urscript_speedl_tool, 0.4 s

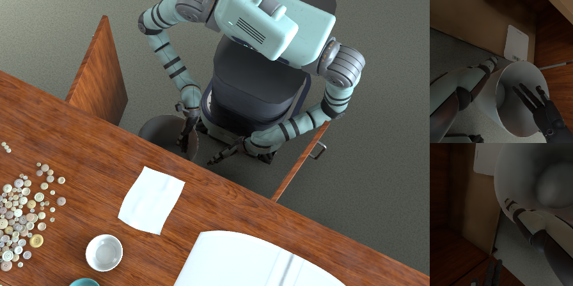R 30 1672 620, 38 6 -92, -40 91 -11, 24, tips 47 87 62, 22 118 84, 4 129 86. L 95 1660 629, -79 22 57, 23 -75 62, 25, tips 47 -87 63, 22 -121 81, 3 -129 85. Camera 2067, 6 93 35, 100 -6 0

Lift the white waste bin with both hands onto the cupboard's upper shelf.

speedl(in_tool([0.051, 0.018, -0.190, -0.01, 0.48, 0.33]), a=5) # right
rq_move(178) # right
set_thumb([0.000, 0.000, 0.000]) # right
set_index([0.000, 0.000, 0.000]) # right
set_middle([-0.001, -0.005, 0.002]) # right
speedl(in_tool([0.000, 0.000, 0.000, 0.00, 0.00, 0.00]), a=5) # left
rq_move(177) # left
set_thumb([0.000, 0.000, 0.000]) # left
set_index([0.000, 0.000, 0.000]) # left
set_middle([0.000, 0.000, 0.000]) # left
